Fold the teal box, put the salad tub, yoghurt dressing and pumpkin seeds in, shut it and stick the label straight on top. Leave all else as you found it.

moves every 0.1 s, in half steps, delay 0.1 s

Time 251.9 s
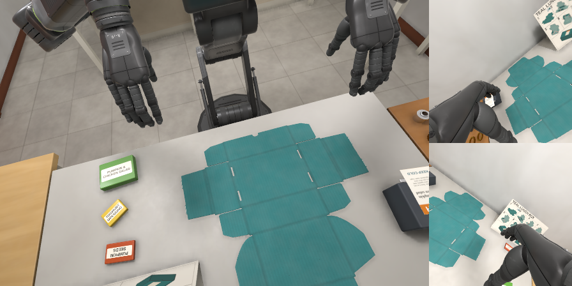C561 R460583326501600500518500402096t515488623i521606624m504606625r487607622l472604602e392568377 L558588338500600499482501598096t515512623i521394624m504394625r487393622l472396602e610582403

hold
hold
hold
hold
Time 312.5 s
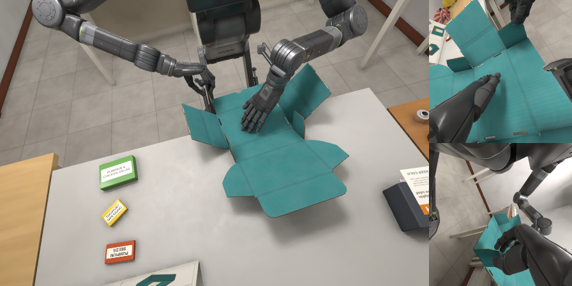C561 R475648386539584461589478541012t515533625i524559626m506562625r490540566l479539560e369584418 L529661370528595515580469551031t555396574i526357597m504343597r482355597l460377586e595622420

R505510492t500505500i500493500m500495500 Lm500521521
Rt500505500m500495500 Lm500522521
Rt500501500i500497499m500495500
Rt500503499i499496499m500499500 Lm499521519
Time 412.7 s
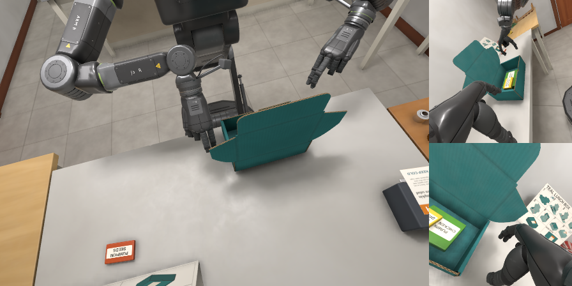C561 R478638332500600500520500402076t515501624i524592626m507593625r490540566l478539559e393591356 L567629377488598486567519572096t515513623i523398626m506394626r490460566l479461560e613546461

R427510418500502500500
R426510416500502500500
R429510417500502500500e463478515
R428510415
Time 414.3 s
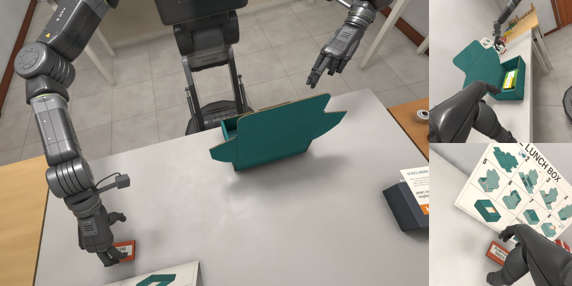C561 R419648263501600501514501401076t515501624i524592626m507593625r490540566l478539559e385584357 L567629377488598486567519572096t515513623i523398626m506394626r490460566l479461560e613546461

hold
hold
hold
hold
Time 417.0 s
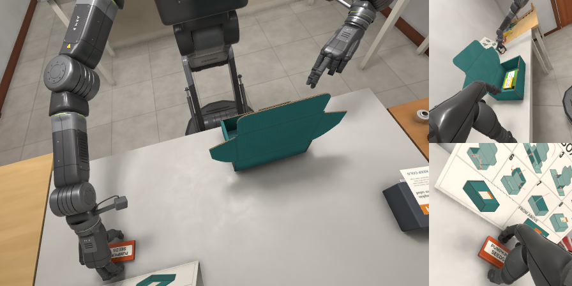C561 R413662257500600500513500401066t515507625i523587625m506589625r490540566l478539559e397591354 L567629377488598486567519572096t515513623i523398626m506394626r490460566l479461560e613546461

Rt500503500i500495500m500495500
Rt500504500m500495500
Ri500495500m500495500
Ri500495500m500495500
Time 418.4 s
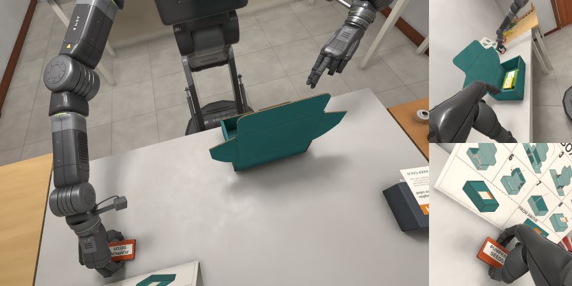C561 R413662256500600500513499401049t515512625i524576626m506575625r490540566l479539559e397591354 L567629377488598486567519572096t515513623i523398626m506394626r490460566l479461560e613546461

Rt501513499i499493499r500500497
Rm500493499r500500497l500500498
Rl500500498
Rr500500497l500501498
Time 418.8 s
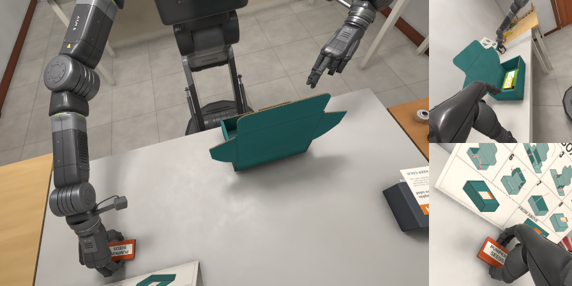C561 R413662257500600500513500401047t515513625i524575625m507575625r490540561l479539556e397591354 L567629377488598486567519572096t515513623i523398626m506394626r490460566l479461560e613546461

R498498501 Lt500497501i500501500m500503500
R498470501r500501497l500501498 Lt500492502i500506500m500508500
R499438503e461466505 Lt500489502i500509500m500511500
R507424515e443458511 Lt500488501m500511500
R521436534t500513498r500501498l500501498 Lt500490500i500508499m500512500
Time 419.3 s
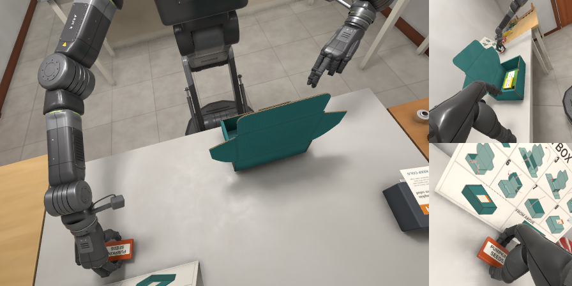C561 R413657256500600500513500401047t515513625i524575625m507574626r490541558l479541553e393588354 L567629376488598486567519572088t515505625i523405626m506401625r490460566l479461560e613546461

R537456562500498500500 Lt500492499i500509499m500512500
R550468580 Lt500491500i500510500m500512500
R558478593r499501499 Lt500490500i500512500m500512500
R562480591502498499500 Lt500489500i500512500m500512500
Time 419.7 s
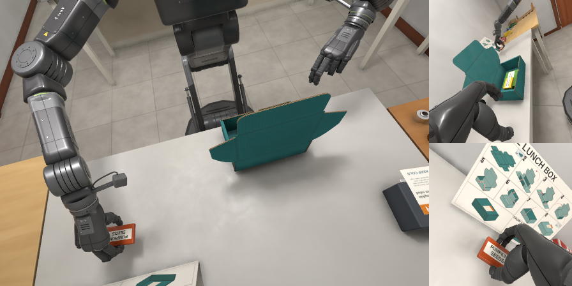C561 R420647267500600500514500401047t515513624i524575625m507574626r490542556l478542551e380583360 L567629377488598486567519572063t515494625i523416625m506416626r490460566l479461560e613546461

R562480591502496499500 Lt500491500i500512500m500512500
R562480591 Lt500491500i500505500m500505500
R560480592e480492514 Lt500501500i500501500
R559482591502498499500 Lt501492498i500505499m500505498r500500499l500499499
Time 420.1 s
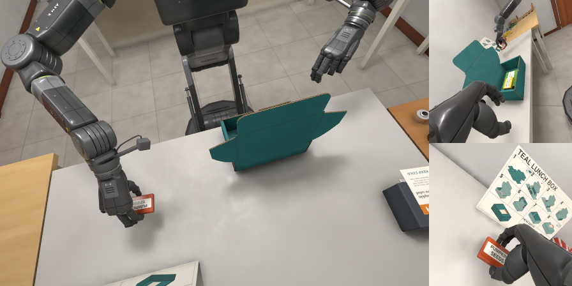C561 R432643286500600499515499401047t515513624i524575625m507575626r490542556l478542551e372582365 L567629377488598486567519572038t515482625i523429626m506429626r490460566l479461560e613546461

R562480591502496499500 Lt500498500i500502500m500502500r499500500
R560482592 Lt500495500r499500500
R561480590 Lt500494500i500502500m500502500r500500499
R563482586500496500500 Lt501483496i499508498m500508497r500500497l501500498
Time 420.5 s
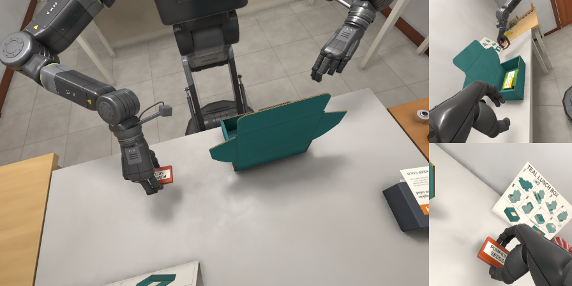C561 R445639305500600500517500401047t515513624i524575625m507575626r490542556l478542551e370582367 L567629377488598486567519572032t515478624i523431625m506431625r490460566l478461559e613546461

R572486573e534510475 Lt500499500i500499500m500499500r501500500l501500501
R583490560503496501500e555512463 Lr500500501
R595494546e573518454 Li501495501r500500502
R600498535502496499500e584520454
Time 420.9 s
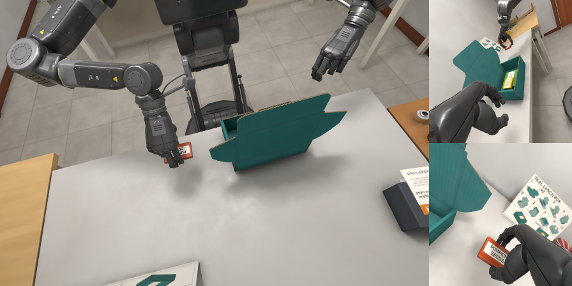C561 R459636321500600500519500402047t515513624i524575625m507575626r490542556l478542551e377584362 L567629377488598486567519572024t515472624i523432625m506432625r490460565l479461559e613546461

R603500532
R603498532500496500500 Lt500501500
R604498533
R604500533500496500500
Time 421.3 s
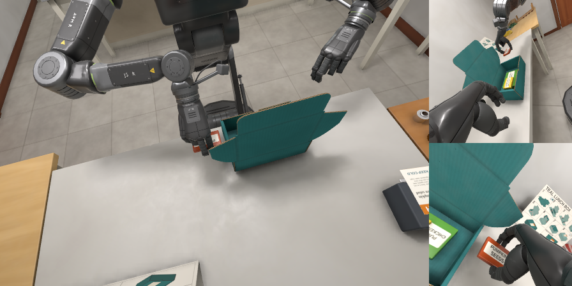C561 R481636328500600500521500402047t515513624i524575625m507575626r490542556l478542551e396589354 L567629377488598486567519572029t515475624i524431625m506430625r490460566l479461560e613546461

R604498533e607510480
R598500532500496500500e602506488
R584510527e587510497
R561528520e561518505
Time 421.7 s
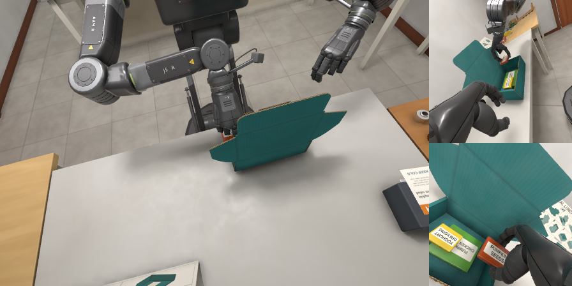C561 R503636335500600500523500403047t515513624i524575625m507575626r490542556l478542551e418592350 L567629377488598486567519572030t515476624i524431625m506430625r490460566l479461560e613546461

R529546510e531524509
R509558504e510528513
R498560501e498528513
R496552500e498524513
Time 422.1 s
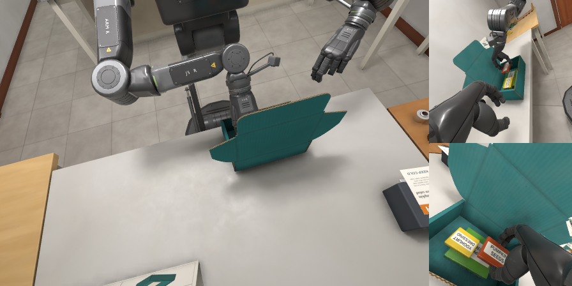C561 R511645338499600500524501403047t515513624i524575625m507575626r490542556l478542551e426596351 L567629377488598486567519572030t515476624i524431625m506430625r490460566l479461560e613546461

R497544502e499520510
R498532501
R498518501
hold
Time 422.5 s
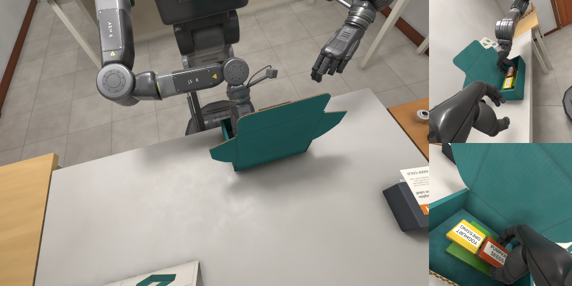C561 R511654338500600500524500403047t515513624i524575625m507575626r490542556l478542551e426601354 L567629377488598486567519572030t515476624i524431625m506430625r490460566l479461560e613546461

hold
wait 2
R499498498 L496498500
R498498497
Rm499493498r500501500
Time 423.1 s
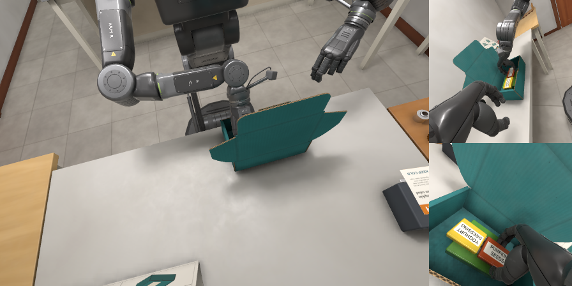C561 R511655338500600500524500403047t515513624i524575625m507574626r490542556l478542551e426601354 L567629377488598486567519572030t515476624i524431625m506430625r490460566l479461560e613546461

hold
hold
Rt500507500i500497500m500497499
Rt500501500i501500500m501500500r500499500
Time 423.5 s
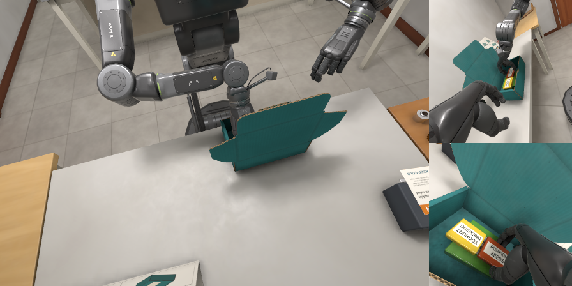C561 R511655338500600500524500403047t515513624i524575625m506574625r490543556l478542551e426601354 L567629377488598486567519572030t515476624i524431625m506430625r490460566l479461560e613546461

Rt500499500i500501500m501501500
Rt500499500i500502500m500502500
Rt500498500i499502500m500502500
Rt500498500i500503500m500503500
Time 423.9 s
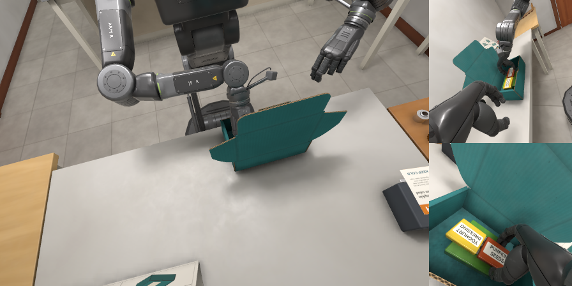C561 R511655338500600500524500403051t514510624i524576626m507576626r490542556l478542551e426601354 L567629377488598486567519572030t515476624i524431625m506430625r490460566l479461560e613546461

Rt500493500i500510500m500511500r500500503l500499503
Rt500491500i500513500m500513500r500499504
Rt501494500i500510500r500498507l501498506
Rt501499500m500507500
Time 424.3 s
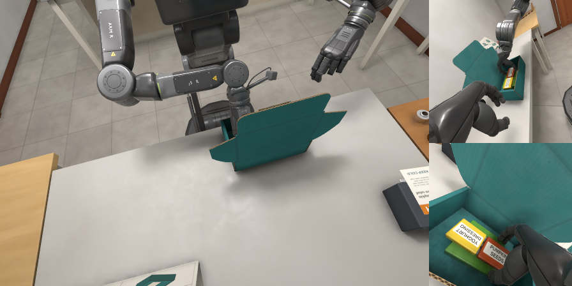C561 R511655338500600500524500403069t514503624i524588626m507587626r490541559l478541554e426601354 L567629377488598486567519572030t515476624i524431625m506430625r490460566l479461560e613546461

Rm500502500r500499504l500500503
Rt500501500r500500502l500500502
Rr500500502l500500502
hold
Rm500499500
Rr500500501
hold
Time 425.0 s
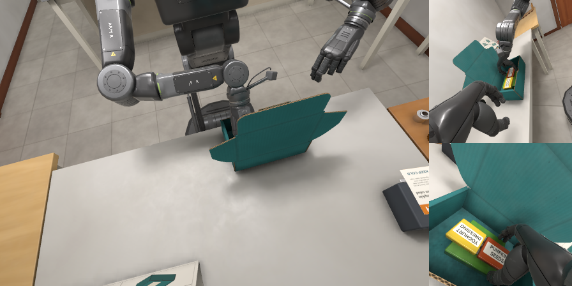C561 R511655338500600500524500403072t515503624i524590626m507591626r490540565l478540559e426601354 L567629377488598486567519572030t515476624i524431625m506430625r490460566l479461560e613546461

R497480499 L494488490498508501500t500506500i500494500m500495500
R497444499 L489474474496522500500t500511500i500489500m500489500
R497416499 L485462460493534500500t500512500i500488500m500489500
R497412502500498500500e500458481 L486458457493536500500m500492500
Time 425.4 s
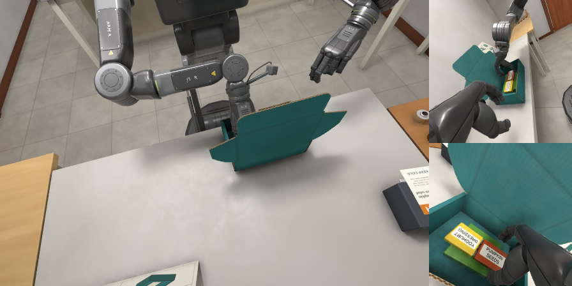C561 R511648338500600500524500403071t515503624i524590626m507590626r490540566l478540559e426599353 L566626373486598485574520564044t515482624i524424625m506423625r490460566l479461560e613549461

R488424500499490498500e486458480 L491458458494536501500e495674480
R478442499496476498500 L493460457494534501500e485664451
R467462496495468496500 L488460456493536500500e479622422
R462468495495464496500 L483458456495536499500
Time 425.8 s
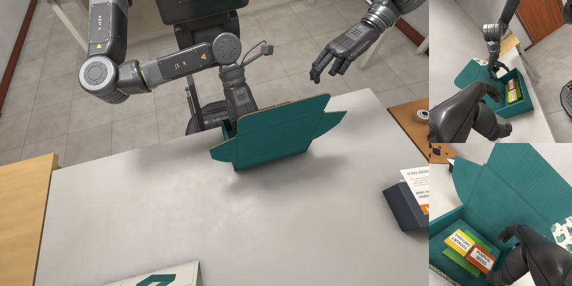C561 R509634338501600498534498406071t515503624i524590626m507590626r490540566l478540559e422591349 L564618364481597484587524542055t515488624i524418625m506418625r490460566l479461560e613580456

R460470496495462496500 L485460455495538499500
R462470499495462496500 L490464452493538500500
R464472498495462496500 L495470445493536500500
R464470498495462496500 L498474438493536500500e470506395
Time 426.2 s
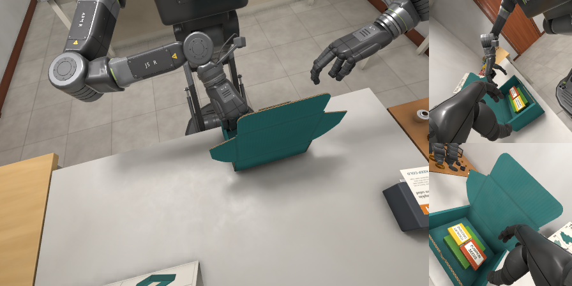C561 R501628336505600495558493419071t515503624i524590626m507590626r490540566l478540559e407586350 L562610354477596485595525516055t515488624i524418625m506418625r490460566l479461560e608593436

R461470498495462496500 L498478431493536500500e466492392
R461468498494462494500 L501480427493536500500
R462470499494464494500 L502482426493536500500
R462470499495462496500 L502482426493536500500
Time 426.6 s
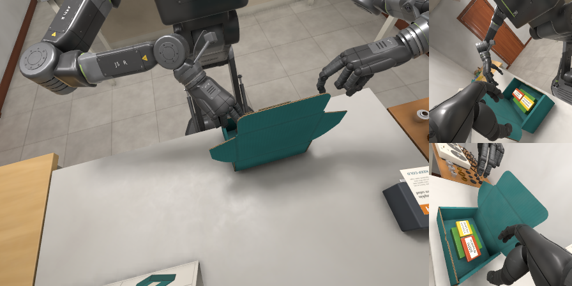C561 R494622336510599493577488438071t515503624i524590626m507590626r490540566l478540559e392581353 L562606340473596487596526490055t515488624i524418625m506418625r490460566l479461560e601593413

R462470499495462496500 L501484443495528499500e459460420
R461470498495462496500 L500492472497514499500e482472462
R462470499495462496500 L500496496
R464470498495462496500
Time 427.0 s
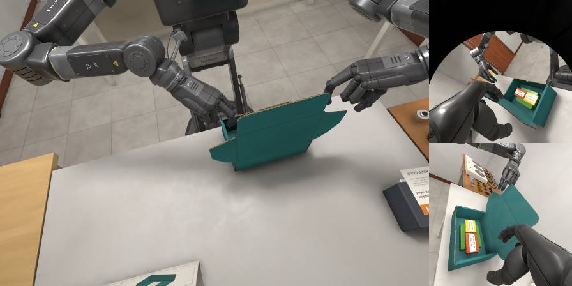C561 R486616335514599493591484461071t515503624i524590626m507590626r490540566l478540559e381575358 L562604330471595489593525473055t515488624i524418625m506418625r490460566l479461560e593586397

R467472496495462496500e467476520
R470474492492462495500e479484515
R480476486492462495500e490492506
R492482479495462496500
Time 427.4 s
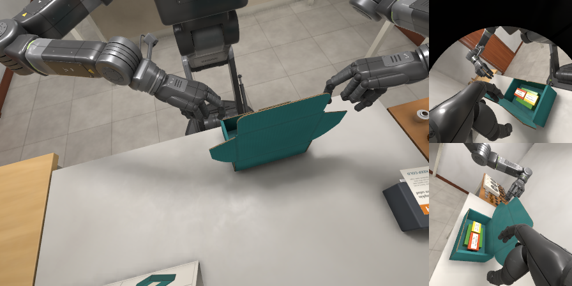C561 R480611334519598493597480488071t515503624i524590626m507590626r490540566l478540559e374570362 L562604330471595489593525474055t515488624i524418625m506418625r490460566l479461560e593586397

R504484472495462496500
R512488469495462496500
R515490467493462497500
R516490465493460497500
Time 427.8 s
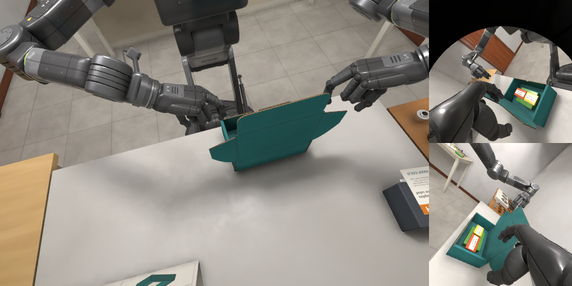C561 R481608327524597496596477514071t515503624i524590626m507590626r490540566l478540559e377572359 L562604330471595489593525474055t515488624i524418625m506418625r490460566l479461560e593586397

R516490465493460497500
R514492466494462494500
R516490465494462494500 L499498503
R516490465493462497500
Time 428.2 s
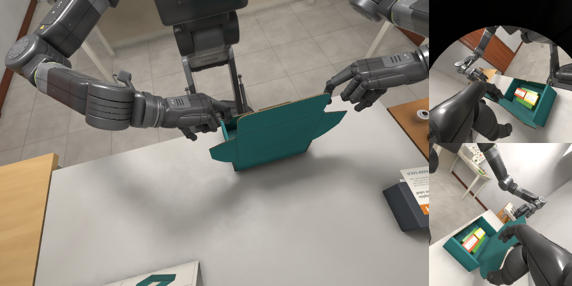C561 R485606320528596499587475541071t515503624i524590626m507590626r490540566l478540559e389575353 L562604330471595489593525474055t515488624i524418625m506418625r490460566l479461560e593586397

R516488465493464497500e574488472
R516490465492464495500e578484474
R511492475493470497500
R505494490
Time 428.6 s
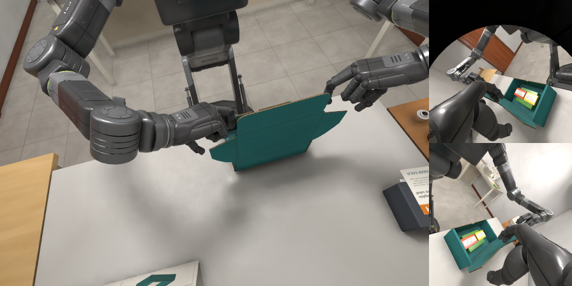C561 R489605312531595503573474564071t515503624i524590626m507590626r490540566l478540559e404574347 L562604330471595489593525474055t515488624i524418625m506418625r490460566l479461560e593586397

R499496498
hold
hold
hold
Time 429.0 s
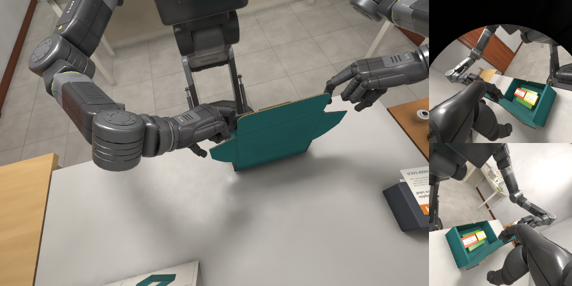C561 R489604311531595503570475567071t515503624i524590626m507590626r490540566l478540559e408573346 L562604330471595489593525474055t515488624i524418625m506418625r490460566l479461560e593586398

hold
R499498503 L499498503
hold
R498498504
L498496504
hold
R499502503t500503500i500499500m500497500 L497500502
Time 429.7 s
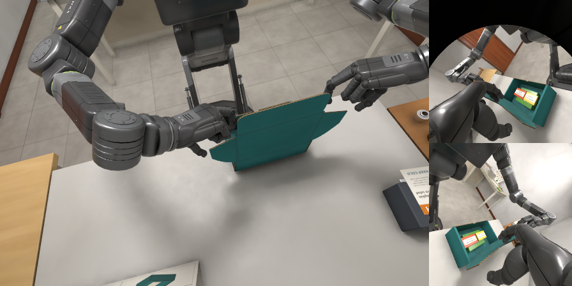C561 R489604311531595503570475567071t515503624i524590626m507590626r490540566l478540559e408573346 L562604330471595489593525474055t515488624i524418625m506418625r490460566l479461560e593586398

R505520504t500505500i500496500m500495500 L491520501
R513540506t500505500 L483540499
R516550507t500505500i500496500m500495500 L480550498
R516548507t500505500i500496500m500496500 L480548498498498501500
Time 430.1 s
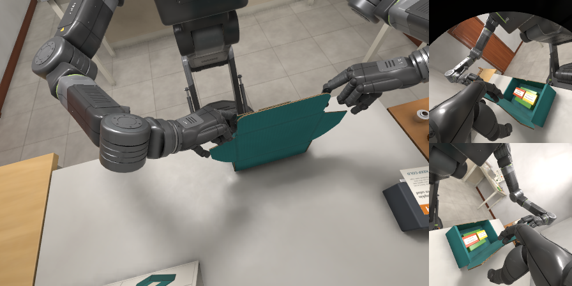C561 R490609312531595503570475567064t515507624i524587626m507586626r490540566l478540559e409575347 L561608330471595489593525474055t515488624i524418625m506418625r490460566l479461560e593589398

R511534507501510497500i500496500 L485534502498488501500
R507518508501522495500t500507500m500496499r500500499e470514509 L489518504498476504500
R500504512500532493500t501515498i499493499m499492498r500500497l501500498 L492504510499468505500
R496498516502536492500t500499500i500499500m499500500r500501500l501500500 L492498514498464508500
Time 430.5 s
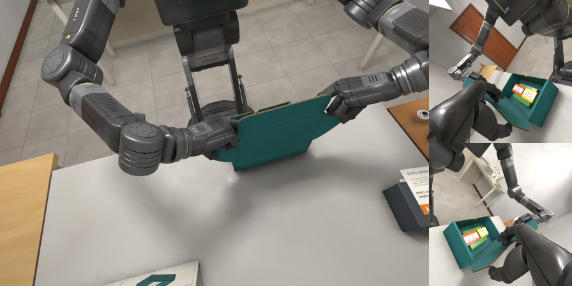C561 R494616313532595501575474561054t515513624i524582626m507582625r490540566l478540559e407580348 L558616329471595486595526481055t515488624i524418625m506418625r490460566l479461560e593594402

R493496516502540492500r500500501 L493496516498462508500
R495496515501540490500t500491501m500503501 L493496516498460508500
R498496515501540490500t501494500m500502500 L493496516498460508500t501499500
R499496514502540492500 L492496514498462508500e525506564
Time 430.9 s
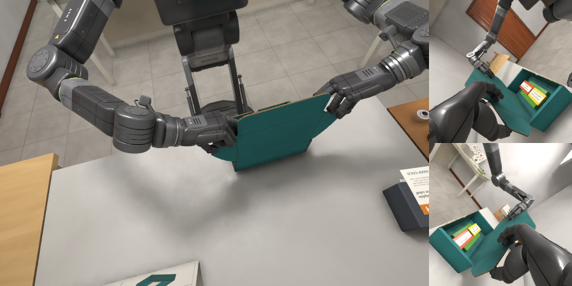C561 R493616315537593493587469539054t514513624i524581626m506582625r490540566l479540559e394583352 L557616332471593477595531507056t514489624i524418625m507418625r490460566l479461560e599599414

R499496514502540492500t502498500 L491496512496462509500
R501496513502538492500 L491496512496460509500t503499500
R502496515502540492500m499500500e465472512 L488496512498460508500
R504496514502540492500t503501501 L488496512498460508500t504499500
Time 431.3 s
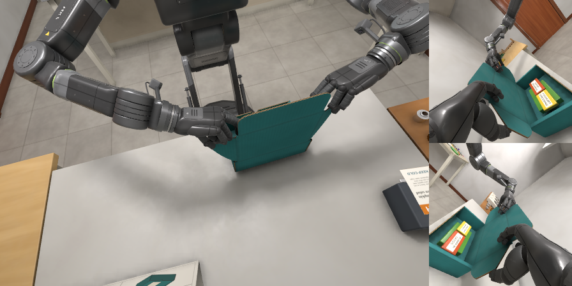C561 R493616318538591483592464513058t513509624i524581626m507583625r490540566l479540559e385582356 L556616334474591467587537532055t513488624i524418625m507418625r490460566l479461560e603600427

R504496514501538490500 L486496511498462508500m499500500
R508496516504534491500t502507500i500498500m499497500r500500499e489506509 L485496509498464508500
R511496519504534491500t502511499i500495499m499495499r500500497l500500497e499550514 L482496509498464508500t504500501
R516498519502538492500t502517498i499493499m500493498e510578517 L477498509498462508500m499499500
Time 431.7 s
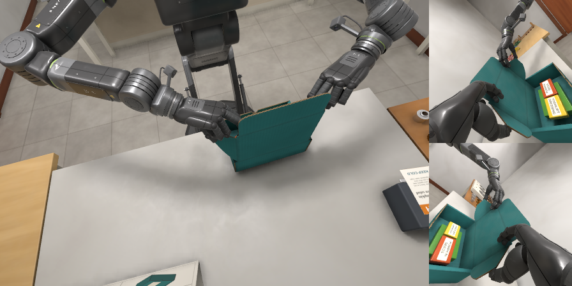C561 R495615320538589475590459489057t513509625i524581626m506582625r490540566l479540559e381577358 L553615335479589460574542553054t514488624i524418625m507419625r490460566l479461560e606598437

R524496521502540492500t502500500i500502500m500502500r500500501l500499501 L465498507498464508500t505500501
R536494521502538492500r500500502l500500502 L454498504498466508500m499498500
R537496515501526495500t502492500l500500502 L457498498499476505500m499498500
R520498507t503496500i500502500l500500501 Lt504499500
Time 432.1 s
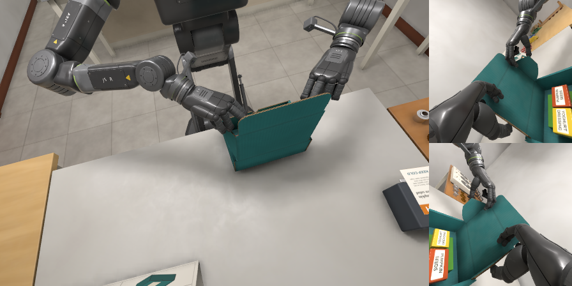C561 R500615324535587467582454466051t513513624i523580625m506580625r490540565l479539559e385593360 L547615336485587454556546569055t515489625i524418625m506420625r490460566l479461560e606599441

Rt504498500 L492498498m500498500
L497498499t502498499
Rt504501500m500501500
R498498501 L498498501
R504498502t503502500 L493498500
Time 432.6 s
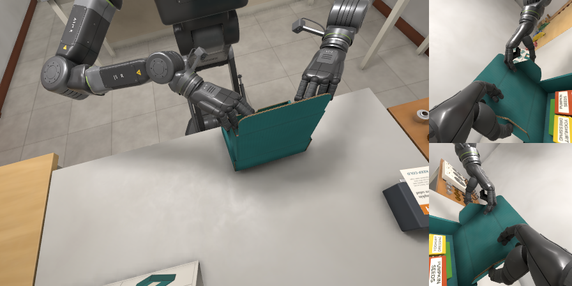C561 R502615325534587465580453462057t514509624i523581625m506582625r490540566l479539560e389596360 L544615336486587453552547571056t517489624i524418625m506418625r490460566l479461560e604602439

R525498506t503503501 L474498492500498500500t501497500
R537498508499502498500 L464498487m501500500
R529498506t503504501 L473496490498498501500t501497500
Lt501497500
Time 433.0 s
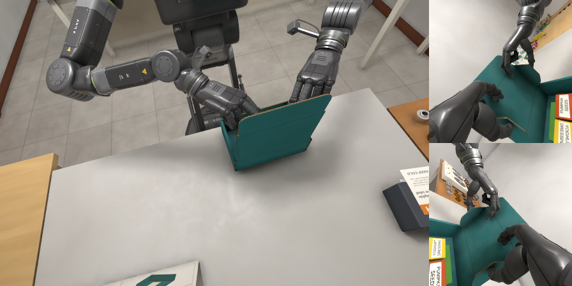C561 R507615326534587465580453462057t515510625i523581625m506582625r490540566l479539560e393597359 L541615334486587453552547572056t516489624i524418625m506418625r490460566l479461560e602606436

L496498500t500497500
Rt502503500
R489496502500496500500 L505498504502502499500t500499500i500504500m500504500
R466492497499488503500t501503499 L526492512501512497500i500510500m500509500
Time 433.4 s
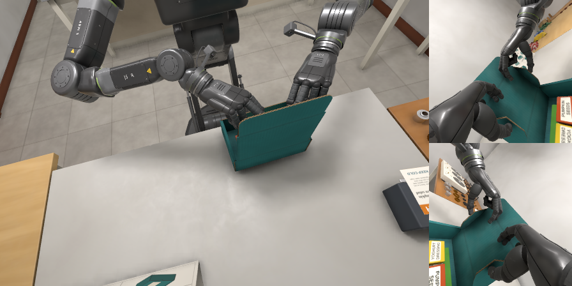C561 R508615326534587464579453462055t516511625i523581625m506582625r490540566l479539560e394598358 L539615334486587452551547571055t515488624i524418625m507418625r490460566l479461560e601607435

R445482491498480504500 L548484518501518495500i500512500m500512500
R439470483499480503500t500502499 L559472513501518495500t500494500i499500500m499500500l500500499
R442464477503484501500t499501500 L560464511501518497500t501483498i499501499m500501498r500500498l500500498
R454468474509490499500t499500500 L557468510503518501500t502468494i499509498m499509497r500500497l500500497
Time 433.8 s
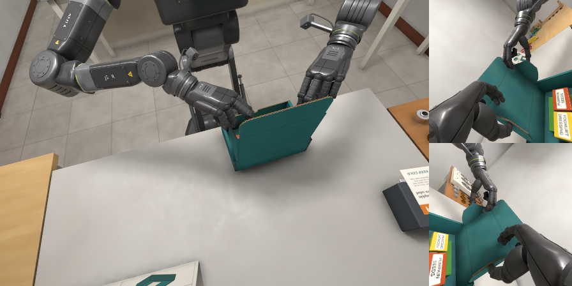C561 R499612324536587468584454471053t517514624i523581625m506582625r490540566l479539560e384589360 L548612337484588455560545566045t515488624i524428625m506427625r490460566l479461560e607596440

R466476474516494495500t498498500 L557482517507522500500t503467491i499516497m500515496r500500497
R479492477525498487500 L553504526510528501500t502475492i499515497m500514497r500500497l501500497
R487504478532502483500 L551518535514532503500t498515505i501496502m500496503r500500503l500501502
R490510480535504484500e500498500 L551526539515534505500m500492504r500500502l500500502
